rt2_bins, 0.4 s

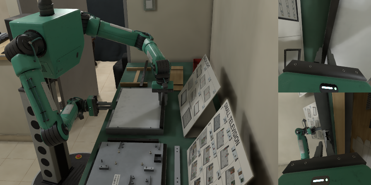R 336 24 34, 97 26 0, 0 0 -100, 14. L 622 96 57, 1 0 -100, -97 -24 -1, 17. Base. Camera 1009 -1196 814, -33 83 -46, 94 35 -5

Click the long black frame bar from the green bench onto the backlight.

0 128 128 128 128 128 128 223 127 128 122 128 128 128 255 128 128 128
